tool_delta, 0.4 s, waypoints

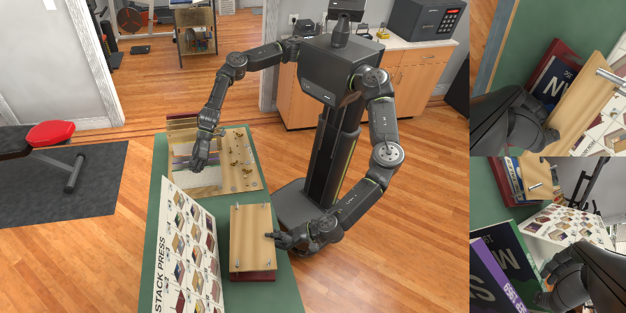R -163 775 785, -49 86 -11, 17 -3 -99, 18, tips 12 24 105, 18 55 106, 3 55 105, -11 55 102, -23 57 91. L 92 833 514, -97 -10 23, 11 -99 7, 1, tips 13 -31 104, 17 -46 105, 4 -45 105, -10 -42 102, -23 -41 92. Base. Camera 922, -1 68 74, 100 2 0

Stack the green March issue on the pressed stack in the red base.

R511499518500500500491t500506500i500494500m500496500r500496500l500496500 L499488500522500495506t500502500i502496500m500496500r500497500l500497500 B500500500
